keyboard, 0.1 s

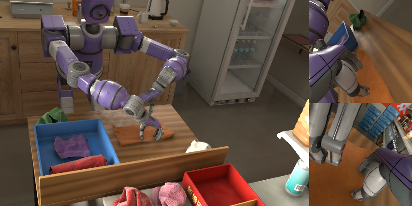R 119 912 1192, 1 100 1, 92 -2 38, 50, tips 15 14 124, 21 79 126, 4 79 125, -13 79 121. L 81 852 1281, 8 98 -19, 92 0 39, 49, tips 15 -15 124, 21 -79 125, 4 -79 125, -13 -80 121. Base. Camera 927, 8 52 85, 99 -16 0

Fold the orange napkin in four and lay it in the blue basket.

R> x11 index 0 -1 0 middle 0 -1 0 L> x1
